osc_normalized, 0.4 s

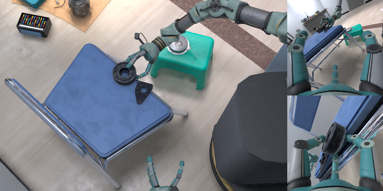R 645 -315 476, 76 65 -7, -6 -4 -100, 58, tips 0 -37 147, 32 19 147, -32 19 146. L 542 98 473, -1 -100 -7, -100 1 1, 142, tips 0 82 147, 71 -41 147, -71 -41 147. Camera 622 384 1878, -2 -38 -92, -100 4 0

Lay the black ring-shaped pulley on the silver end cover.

[0.000, 0.000, 0.000, 0.000, 0.000, 0.000, 0.38, 0.000, 0.033, 0.000, -0.024, -0.019, 0.000, 0.024, -0.012, 0.000, 0.000, 0.000, 0.000, 0.000, 0.000, 0.000, -1.00, 0.000, 0.000, 0.000, 0.000, 0.000, 0.000, 0.000, 0.000, 0.000]
